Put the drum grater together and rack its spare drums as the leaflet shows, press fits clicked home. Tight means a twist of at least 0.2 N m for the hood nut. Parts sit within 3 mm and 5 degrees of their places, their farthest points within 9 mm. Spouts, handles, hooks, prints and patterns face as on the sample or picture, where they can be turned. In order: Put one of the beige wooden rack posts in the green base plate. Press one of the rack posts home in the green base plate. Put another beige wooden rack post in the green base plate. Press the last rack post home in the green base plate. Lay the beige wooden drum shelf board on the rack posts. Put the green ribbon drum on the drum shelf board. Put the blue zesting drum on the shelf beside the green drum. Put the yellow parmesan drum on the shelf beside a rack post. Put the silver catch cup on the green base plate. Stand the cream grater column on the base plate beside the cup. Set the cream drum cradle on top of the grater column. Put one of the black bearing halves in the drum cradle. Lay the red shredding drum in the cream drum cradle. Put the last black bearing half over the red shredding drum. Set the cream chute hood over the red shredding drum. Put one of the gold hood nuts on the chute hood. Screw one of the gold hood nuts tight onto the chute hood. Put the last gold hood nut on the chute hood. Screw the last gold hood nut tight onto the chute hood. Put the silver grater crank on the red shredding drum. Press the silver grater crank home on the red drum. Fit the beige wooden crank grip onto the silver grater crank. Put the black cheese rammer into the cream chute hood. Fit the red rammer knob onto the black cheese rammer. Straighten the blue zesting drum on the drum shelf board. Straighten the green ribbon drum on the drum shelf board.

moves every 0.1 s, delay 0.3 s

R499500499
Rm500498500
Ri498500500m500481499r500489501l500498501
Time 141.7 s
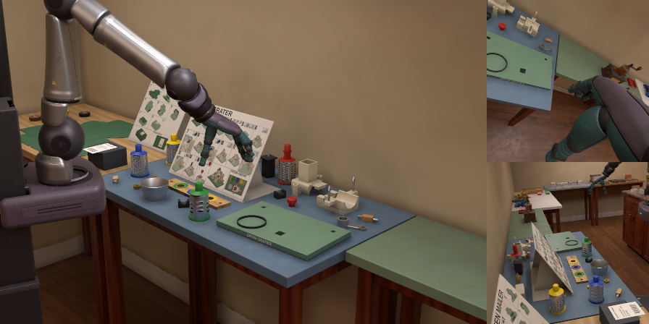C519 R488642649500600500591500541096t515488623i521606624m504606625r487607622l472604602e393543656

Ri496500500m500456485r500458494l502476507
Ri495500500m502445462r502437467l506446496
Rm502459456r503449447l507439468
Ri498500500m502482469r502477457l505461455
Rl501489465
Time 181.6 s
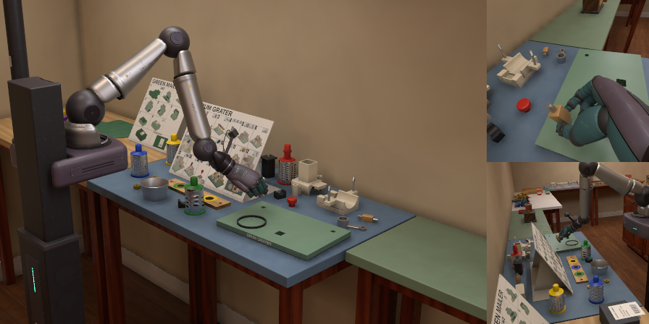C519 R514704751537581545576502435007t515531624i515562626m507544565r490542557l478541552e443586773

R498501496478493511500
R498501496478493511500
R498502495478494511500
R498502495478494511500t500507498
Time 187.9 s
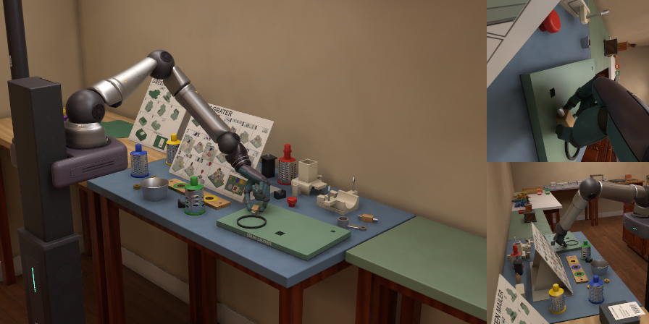C519 R510717746487582445598500478010t515529625i515564626m506544574r490540566l478539560e430610799

Rt500509497i501490497m500500498r500500498l501500498
Rt501515495i502486494m500500497r500500497
Rt501516495i502486495m500500497l501500497
Rt502517495i503485495m500500497r500500497
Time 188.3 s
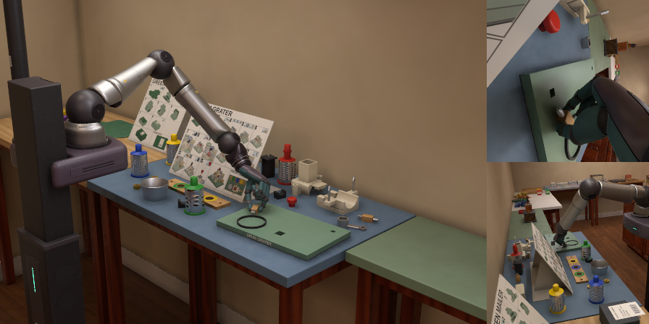C519 R510717746488582445598500478007t515530625i515561626m506544574r490540566l479539559e430610799

Rm500500497r500500497l501500497
R499497499m500500497
R499493499m500500497r500500497l500500498
R500487500502501499500m500500497l500500498
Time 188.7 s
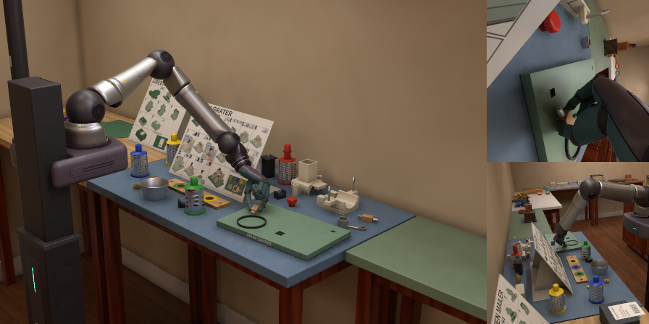C519 R510717746487582445598500478006t515531624i516561626m506544570r491540562l479539556e430610799

R500482499504501497500m500500497r499500497l500500498
R501481500509503495500
R501483500513504493500m500500497r500501498l500501498
R501487501518505491500
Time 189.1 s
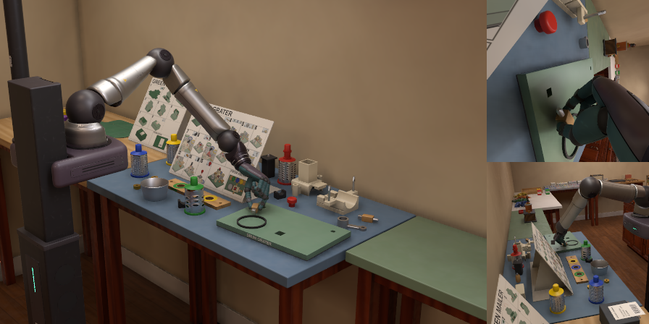C519 R510714747488583446598500478006t515531624i517561626m506544566r491540559l479539553e429607798

R501490500520506490500
R501493500522506489500m500501499r499501499l500501499
R501493500522506488500
R501494500522506488500
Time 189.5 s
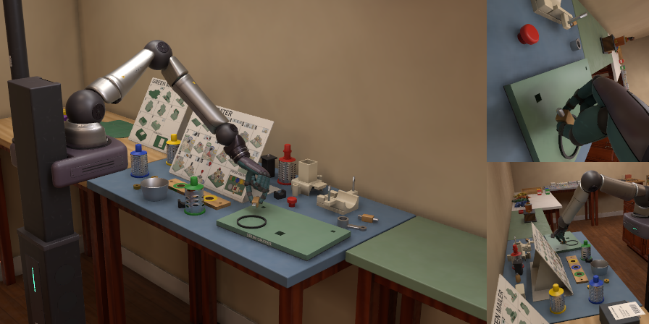C519 R511710748494592462596495473006t515531624i517561626m506544563r491541557l479540552e429600796

R501494501522506488500r500502499l500501500
R501495501522506489500
R501495500522506489500
R501495500522506489500
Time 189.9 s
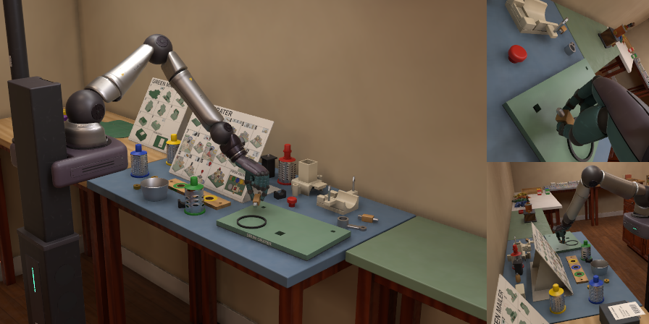C519 R512708749505599485593490464007t515531624i517561626m506545563r490542556l478541551e430595793

R501495500522507488500
R500495501522507488500e512496487
R500495500522506489500t503516495e513498487
R500496501522506489500e515499485
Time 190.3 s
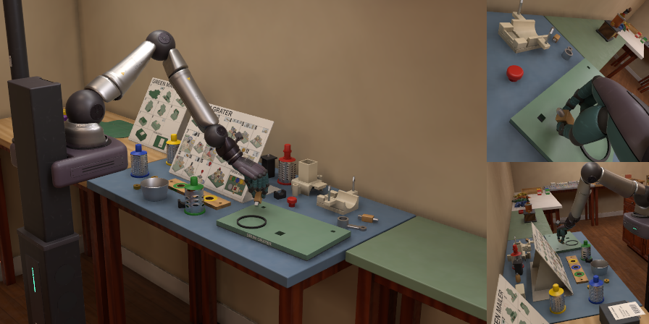C519 R513706751518598509589488455007t515531624i517561626m506545563r490543556l478542551e433591788

R501496500522506489500e516501485
R501497502522506488500
R501497501522506488500
R500497502522506488500
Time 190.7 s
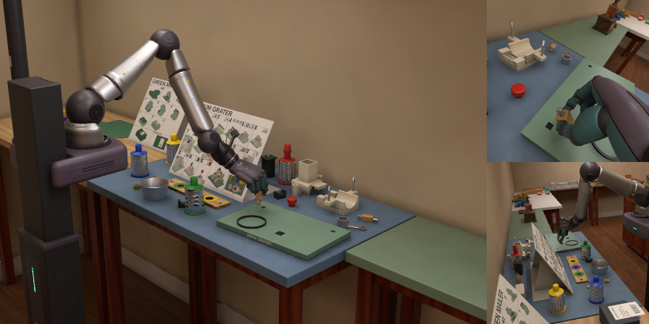C519 R514705752531590531583489446007t516532624i517561626m506545563r490543556l478542551e437591784

R500497501522506489500
R500498502521506489500
R501501502520505490500
R500506501516504492500
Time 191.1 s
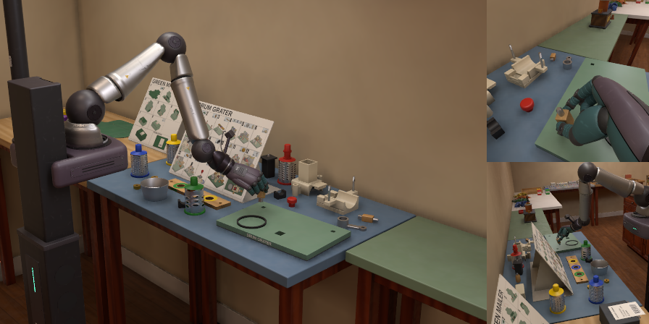C519 R515704753545575548578493438007t516532624i517561626m506545563r490543556l478542551e443593779

R500510501512503494500
R500512500
R499510500503501498500
R499507499
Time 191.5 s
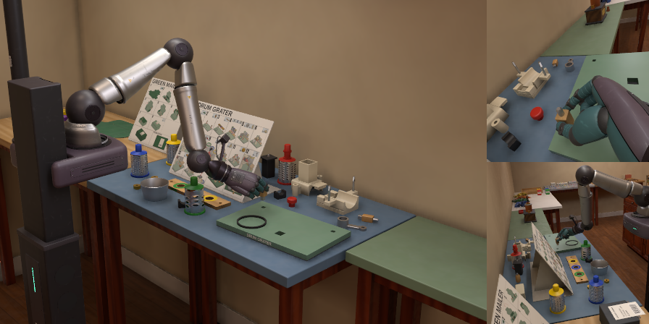C519 R515704755555559559574498433007t516532624i517561626m506545563r490543556l478542551e449598775

hold
hold
hold
hold
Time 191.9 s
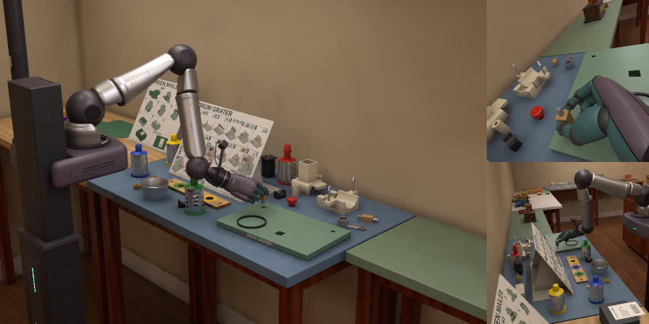C519 R515707755556557560574498432007t516532624i517561626m506545563r490543556l478542551e450602775

R500501500500501501500
R500504500500502501500
R500505500500503502500e498504505
R499507500
R499507500500502501500
R499507499500502501500
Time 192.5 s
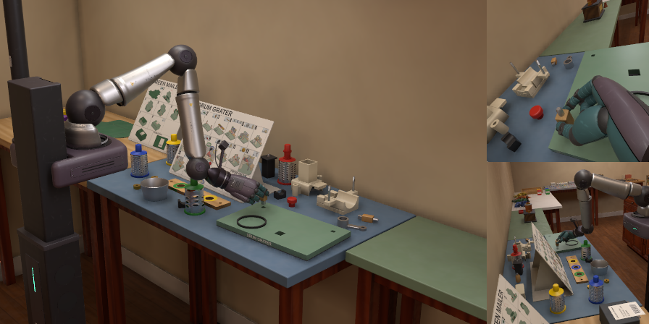C519 R516708755557557559573499432007t516532624i517561626m506545563r490543556l478542551e450602776

R500507499
R500507499
R500507499
R499507499
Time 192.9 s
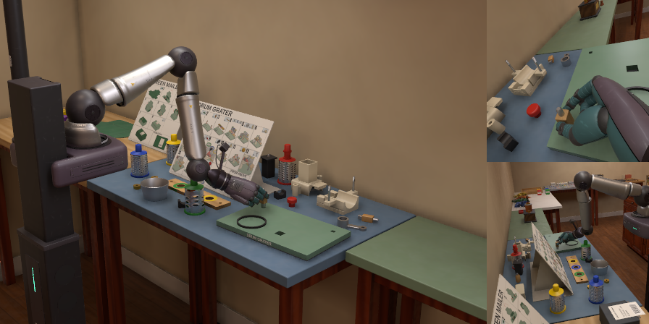C519 R516710755557558558571500430007t516532624i517561626m506545563r490543556l478542551e450604777

R499506499
R499506500
R499505500t503515495i501484494
hold
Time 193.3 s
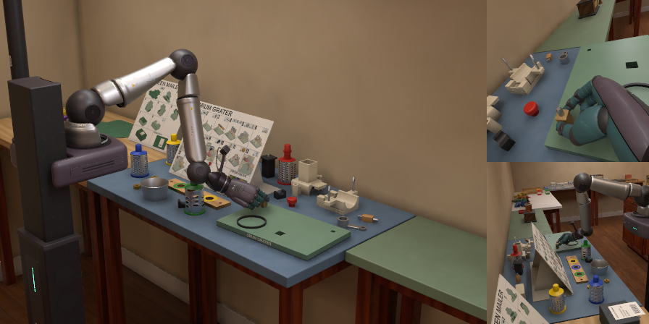C519 R516713755557558558571500429007t516532624i517561626m506545563r490543556l478542551e451606777

R499499499
hold
hold
hold
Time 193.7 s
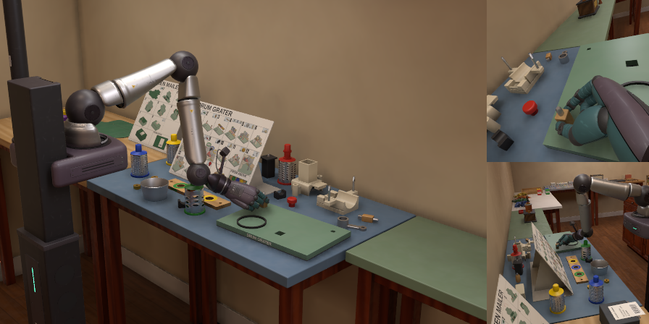C519 R516714755558558558571500429007t518531624i515561626m506545563r490543556l478542551e451607777

hold
hold
Rt502525491i505475490m500500501r500500501l501500501
Rt505541479i509461477m500499502l501499501
Rt507551468i512452465m500500501
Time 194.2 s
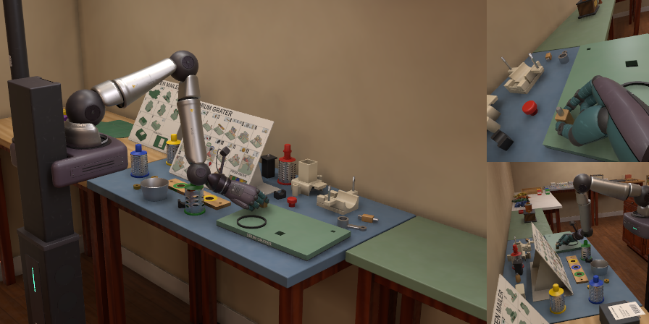C519 R516714755557558558571500429007t517531624i515561626m506545563r490543556l478542551e451607777

Rt507550467i512452464
R499500500t506549468i512451463m500500499r500500499l500501499
R500502499t506545470i513448462m500500499
R501505498t505543473i513446462
R501507498
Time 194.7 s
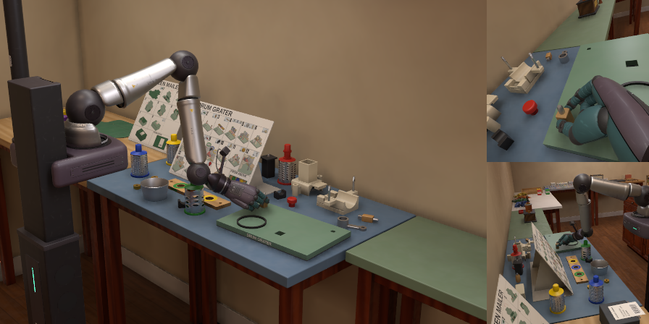C519 R515714755557558558571500430003t517537623i515564625m506545564r490543557l479541552e451607777

R501508498
R500510498
R501512498
R501514498t505544470i512447465
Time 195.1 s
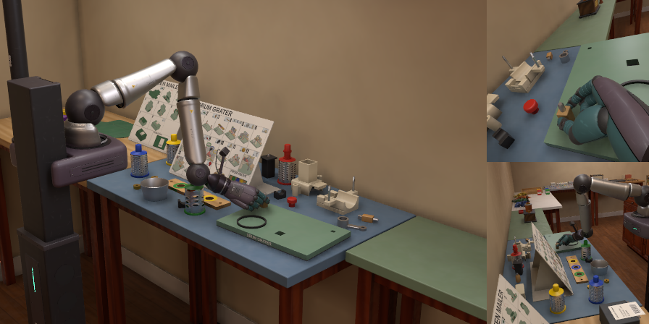C519 R515714755557558558571500430002t518538623i515566625m506545563r490543556l478542551e451608777

R501515498
R501516498
R502516498
R502517498
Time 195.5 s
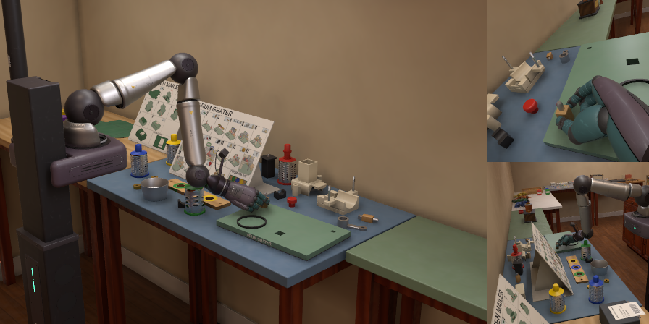C519 R515715755558557558571499430002t522538622i516565625m506545563r490543556l478542551e452609777

R502518499
R502501499500500501500
R502500499501501502500
R502500499501501501500
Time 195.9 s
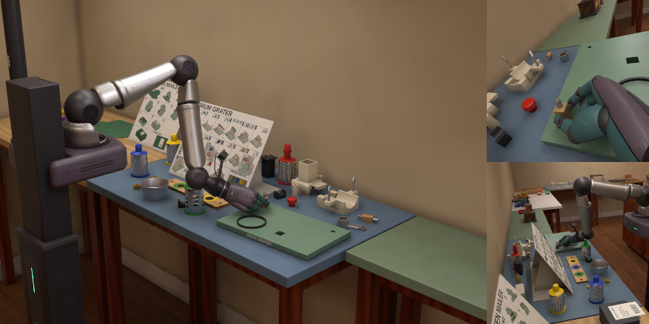C519 R515716755558557558572498430002t525538622i516565625m506545563r490543556l479542550e452611777

hold
hold
R502502498
R500500499500500500500
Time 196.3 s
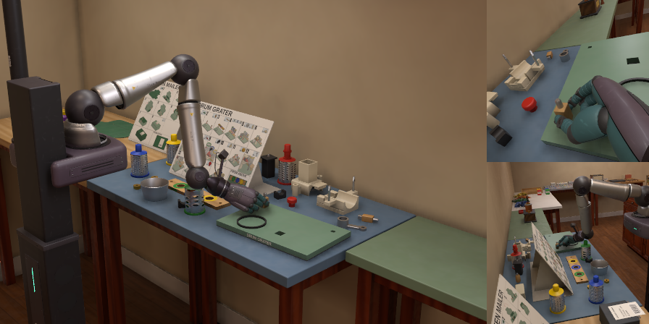C519 R515716755558558558572498430002t524539622i515566625m506545563r490543556l478542551e452610777

hold
hold
R501500498
R500499499500500500500t501541472i513445464
hold
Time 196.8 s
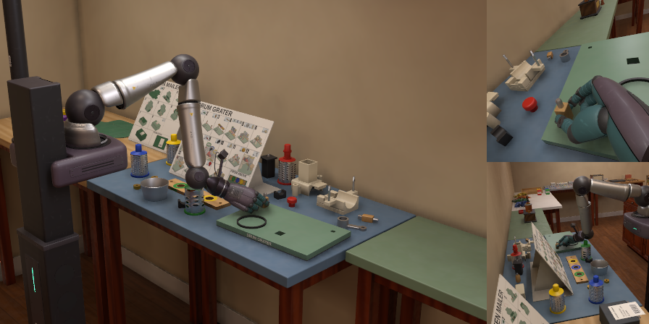C519 R515716755558558558572498431001t523540622i515567625m506545563r490543556l478542551e452610777

hold
hold
R499499499500500500500
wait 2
Rt501539473i514443463
hold
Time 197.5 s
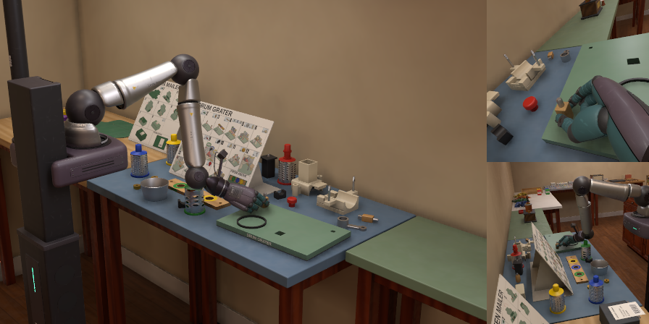C519 R515716756557558558572497431000t523542621i514569625m506545563r490543556l478542551e452610777

R501501498501501501500t500524488i507463486
R503502497502502502500t500502499i501496499
R504503496t500499500i500502500
R503503497501502502500t500499499i500506500
R502502498t497492500i499509500m500499502r500499502l500499501
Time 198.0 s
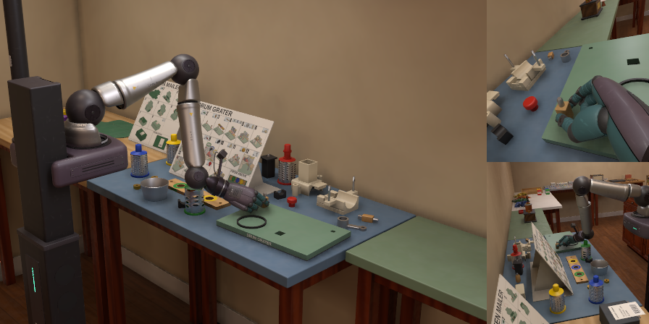C519 R515716755558558558572497431001t524540622i515568625m506545563r490543556l478542551e452609777

Rt493488500i500504500m500499506r500499504l500498504
Rt490487501i500498500l501497506
Rt493492501m500500506r500499506l500498508
Rt497498501m500500506
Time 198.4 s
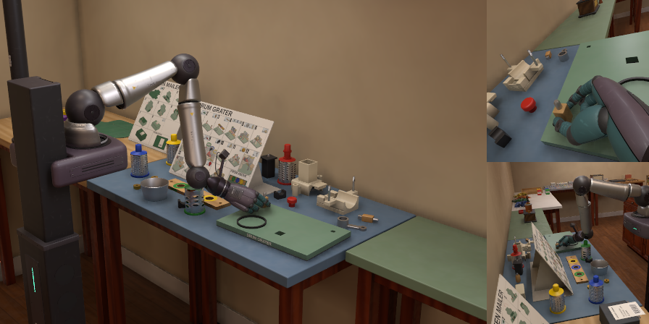C519 R516716755558558557571499429013t523532623i514574625m506544564r490542557l478541551e452609776

Rr500499505l500500506
R498500498m500500502r500500502l500501506
R496497496m500500501r500500502
R493494493
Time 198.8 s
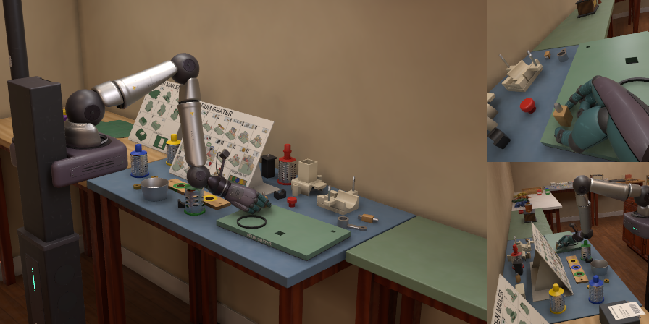C519 R516716755558559557570499429020t515522624i515571625m506543572r490541564l479538559e452609777

R489490489l499500502
R486486486l500500501
R484484483l500500499
R485485484l501500498
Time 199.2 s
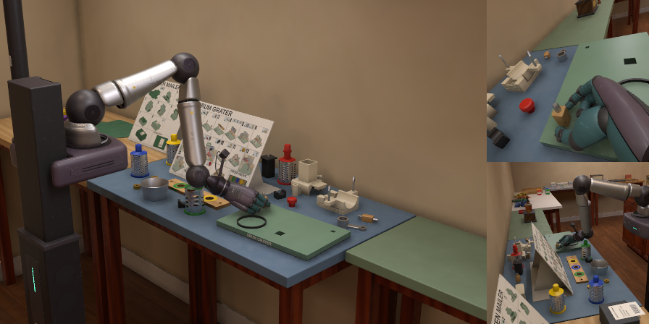C519 R515715754558559557570499429019t515523624i515571625m507543573r490541566l479539564e452607776

R488487487
R492491491l500500498
Rl500500498
Rl500500498
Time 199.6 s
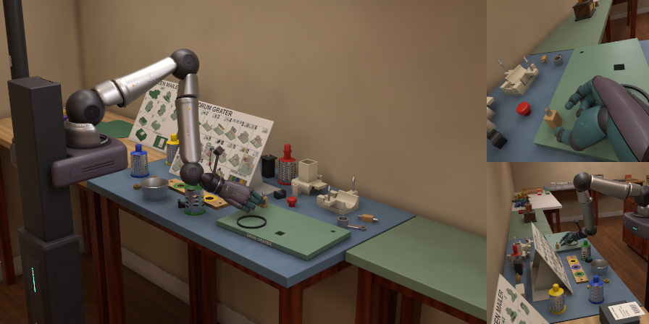C519 R510710749558558557571499429019t515523624i515571625m507543574r490541566l479539563e452603774

R499499499
Rl500500499
hold
hold
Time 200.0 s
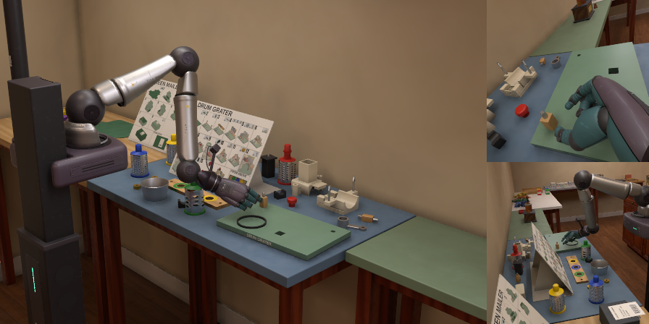C519 R508709747558558557571500429019t515523624i515571625m507543574r490541566l479539560e452603773

Rt512506501i501504501m500500502
Rt538523494i500532497m498508528r499499513l500500502
Rt550543479i503555485m496548552r496522546l497506527
Rt539558462i509557477m497593536r493573549l488538544
Rt505560455i509538478m499595503r493603515l478572528
Rt490541468i508518486m502560481r496577490l482573500
Rt489519484i504507493m502521486l494542487
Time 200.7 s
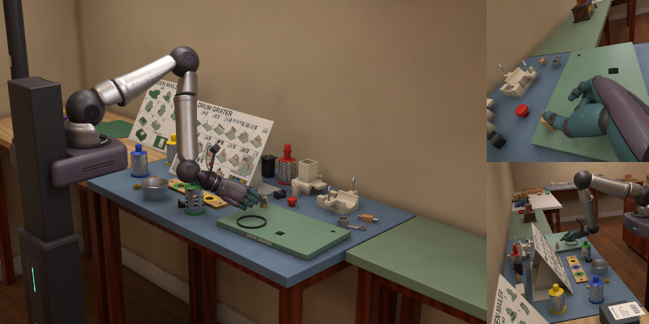C519 R508709747558558557571500429023t561552613i516613619m503567619r489547600l481542577e452603773

Rt495502499i500495505m501499501r500503496l500509494
Rt498488509i492466523m500464516r501480512l501497503
Rt491474514i491431528m500415504r504435513l506470512
Rt480462510i495421516m502408469r506408481l515434496
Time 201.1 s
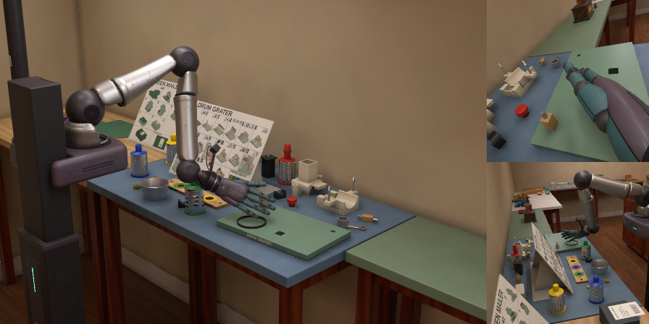C519 R508709747558558557571499429027t560602574i526641600m504647608r483639604l458615592e452603773

Rt468456497i499440502m502438450r506428454l517432469
Rt475467493i500471496r503468451l507458458
Rt485483494l505488473
Rt494494498i501497499m500500496l503499492
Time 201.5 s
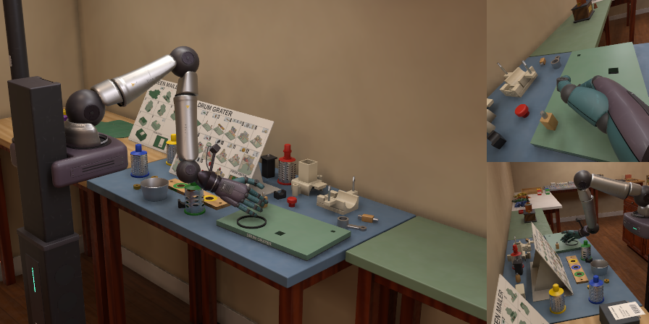C519 R508709747558558557571500429000t544572589i517566628m505552601r488555605l473564600e452603773

Rt498498499l502500495
R500499500499499501500t498498499r500500499l501501496
R501497501496498501500t497498499
R502495503492497502500i500499500
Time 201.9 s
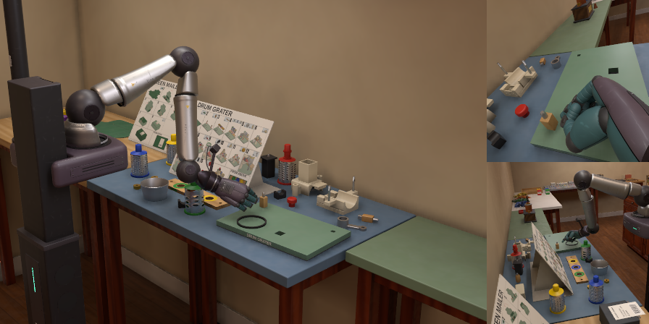C519 R508709747558558557571500429000t524547581i517549625m506544575r490540567l477538564e452603773

R503492504488496502500e485492516
R504491506484494503500
R505489506481493503500
R506489508479493504500
